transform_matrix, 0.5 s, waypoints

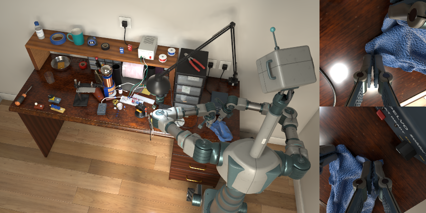R 483 106 45, 12 14 -98, 77 -64 0, 2. L 436 176 16, 15 -12 -98, -59 -81 1, 2. Base. Camera -686 367 1560, 62 8 -78, 17 -98 3
right matrix: 0.625 0.772 0.116 0.483 0.759 -0.636 0.142 0.106 0.183 -0.001 -0.983 0.045; gripper: 0.002
left matrix: 0.793 -0.591 0.151 0.436 -0.578 -0.807 -0.121 0.176 0.193 0.008 -0.981 0.016; gripper: 0.002
base: 0.000 0.000 0.000

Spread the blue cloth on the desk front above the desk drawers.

right matrix: 0.699 0.703 0.128 0.480 0.691 -0.711 0.129 0.098 0.182 -0.001 -0.983 0.066; gripper: 0.000
left matrix: 0.746 -0.653 0.133 0.436 -0.639 -0.758 -0.132 0.180 0.187 0.013 -0.982 0.039; gripper: 0.000
